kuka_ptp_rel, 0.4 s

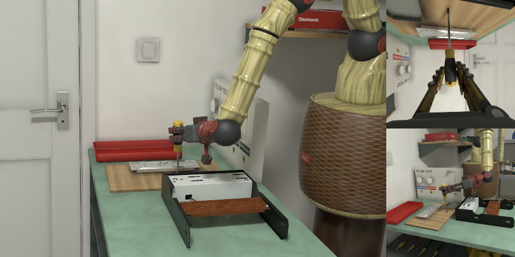R joints -16 29 66 62 -80 75 156, 600 -107 173, 22 -93 -30, 97 23 0, 33. Torso joints 418. Camera 976 1344 620, -27 -92 -27, -96 26 5

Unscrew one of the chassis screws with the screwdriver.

PTP_REL {A1 -1.77, A2 0.33, A3 -0.11, A4 -0.21, A5 1.58, A6 0.69, A7 0.15}
GRIP(29.8)
